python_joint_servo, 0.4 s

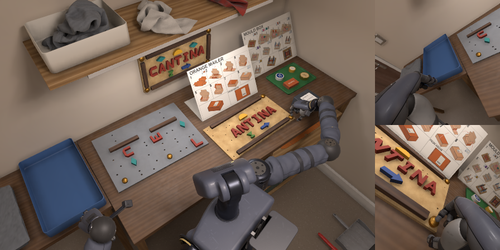R joints 88 122 -96 60 129 -61 -60, 157 -799 41, 5 -1 -100, 98 -20 5, 18, tips 16 23 124, 15 69 124, 6 43 74, -10 40 66, -22 39 60. L joints 116 82 -68 135 97 -99 53, 359 306 251, 0 -1 -100, -100 0 0, 96, tips 15 12 123, 21 -106 124, 4 -106 125, -13 -107 122, -28 -104 102. Torso joints 573. Base. Camera -139 368 1246, 45 -46 -76, -74 -67 -3
right.servo_j([1.539, 2.122, -1.671, 1.054, 2.245, -1.067, -1.052])
right.gripper.move(0.018)
right.move_thumb(0.016, 0.023, 0.124)
right.move_index(0.015, 0.069, 0.124)
right.move_middle(0.006, 0.043, 0.074)
right.move_ring(-0.010, 0.040, 0.066)
right.move_little(-0.022, 0.039, 0.060)
left.servo_j([2.019, 1.426, -1.191, 2.351, 1.685, -1.721, 0.927])
left.gripper.move(0.096)
left.move_thumb(0.015, 0.012, 0.123)
left.move_index(0.021, -0.106, 0.124)
left.move_middle(0.004, -0.106, 0.125)
left.move_ring(-0.013, -0.107, 0.122)
left.move_little(-0.028, -0.104, 0.102)
torso.move(0.573)
base.move(0.000, 0.000, 0.000)

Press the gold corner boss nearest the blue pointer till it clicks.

right.servo_j([1.471, 2.123, -1.595, 1.068, 2.208, -1.114, -1.005])
right.gripper.move(0.021)
right.move_thumb(0.015, 0.023, 0.124)
right.move_index(0.016, 0.075, 0.127)
right.move_little(-0.021, 0.039, 0.059)
left.servo_j([2.021, 1.428, -1.189, 2.347, 1.688, -1.723, 0.922])
torso.move(0.572)
